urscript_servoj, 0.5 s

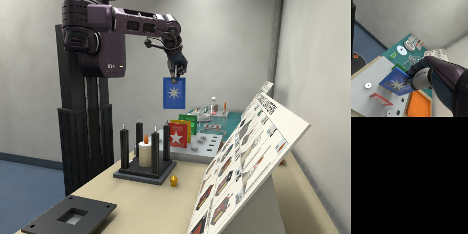R joints 96 38 -96 93 127 -64 -59, 468 -35 253, -1 4 -100, -26 96 4, 0, tips 12 34 104, 20 43 106, 5 44 104, -8 33 49, -18 33 45. Torso joints 728. Base. Camera 920 -757 287, -51 83 -20, 85 53 2
servoj([1.6811, 0.6567, -1.6699, 1.6188, 2.2229, -1.1206, -1.0216])
rq_move(255)
set_thumb([0.012, 0.034, 0.104])
set_index([0.020, 0.043, 0.106])
set_middle([0.005, 0.044, 0.104])
set_ring([-0.008, 0.033, 0.049])
set_little([-0.018, 0.033, 0.045])
set_torso([0.728])
set_base([0.000, 0.000, 0.0000])

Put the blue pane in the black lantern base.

servoj([1.6675, 0.8904, -1.6477, 1.4891, 2.3275, -1.3527, -1.3133])
set_thumb([0.018, 0.069, 0.082])
set_index([0.015, 0.024, 0.095])
set_middle([0.004, 0.028, 0.094])
set_ring([-0.008, 0.034, 0.048])
set_little([-0.018, 0.034, 0.044])
set_torso([0.730])
set_base([0.000, 0.000, -0.0001])
